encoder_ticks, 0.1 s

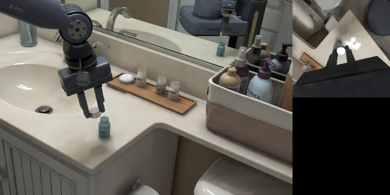R joints 77 33 84 0 51 -94, 170 -493 87, 4 -20 -98, -28 94 -20, 27. Torso joints 491. Camera -612 -444 578, 85 -19 -50, -18 -98 7
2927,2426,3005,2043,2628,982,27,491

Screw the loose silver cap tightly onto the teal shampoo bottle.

2925,2419,3021,2044,2599,704,1,491
